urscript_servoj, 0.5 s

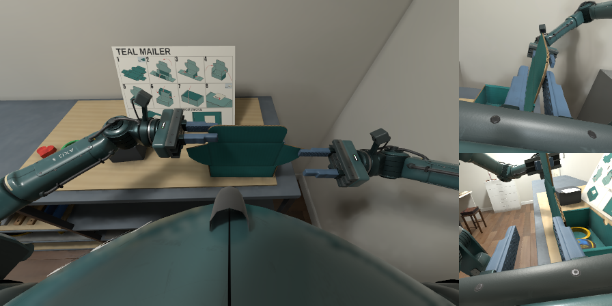R joints 69 77 -105 106 5 61 -133, 349 -191 161, 1 100 1, 100 -1 7, 46. L joints 36 52 -51 115 -36 40 -86, 386 38 228, 0 -100 0, -100 0 -8, 21. Torso joints 459. Base. Head 0 52. Camera 104 0 510, 62 0 -79, 0 -100 0
servoj([1.1966, 1.3390, -1.8383, 1.8524, 0.0851, 1.0633, -2.3215]) # right
rq_move(149) # right
servoj([0.6310, 0.9085, -0.8879, 1.9999, -0.6350, 0.7047, -1.5051]) # left
rq_move(207) # left
set_torso([0.459])
set_base([0.000, 0.000, 0.0000])
set_head([-0.0004, 0.9063])

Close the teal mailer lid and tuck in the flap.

servoj([1.2461, 1.1801, -1.8337, 1.7643, 0.1330, 1.0003, -2.2780]) # right
servoj([0.6450, 0.9120, -0.9077, 1.9987, -0.6219, 0.6955, -1.5151]) # left
rq_move(254) # left
set_base([0.000, 0.000, 0.0005])
